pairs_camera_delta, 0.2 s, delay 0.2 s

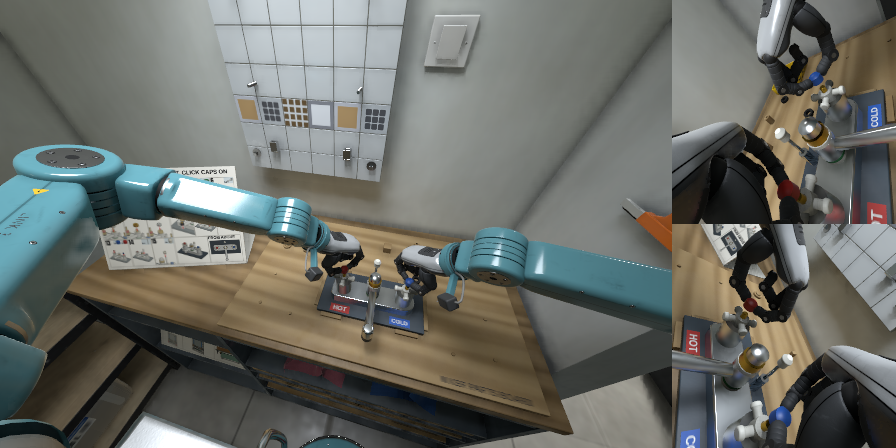R 170 137 521, 0 74 67, -51 -58 63, 5, tips 19 32 107, 18 59 109, 6 45 63. L 18 113 550, 0 74 67, -85 35 -39, 5, tips 17 -33 106, 20 -60 109, 6 -45 63. Base. Camera 578, 0 -74 -67

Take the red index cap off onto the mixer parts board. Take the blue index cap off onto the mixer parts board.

R: position x=+47 y=+17 z=-4 rotation rx=+0.0 ry=+10.5 rz=+9.6 grip=-5 thumb thumb_x=+0 thumb_y=+8 thumb_z=-4 index index_x=+2 index_y=-10 index_z=-6 middle middle_x=+0 middle_y=+0 middle_z=+0 | L: position x=-48 y=+1 z=+12 rotation rx=+0.0 ry=-10.8 rz=-9.9 grip=-5 thumb thumb_x=+2 thumb_y=-7 thumb_z=-4 index index_x=+0 index_y=+9 index_z=-5 middle middle_x=+0 middle_y=+1 middle_z=+1 | base forward=+0 left=+0 turn_left=+0.0
